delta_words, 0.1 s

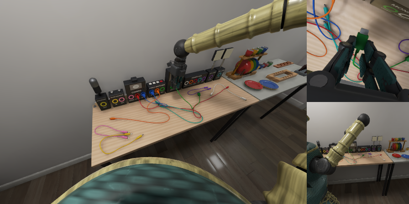R 149 418 567, 0 100 1, 90 0 44, 19. Base. Head 5 46. Camera 1415, 0 72 70, 100 0 0

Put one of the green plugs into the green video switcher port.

R left 34 down 17 away 5 cw 4 tipleft 1 close 19 B500500500
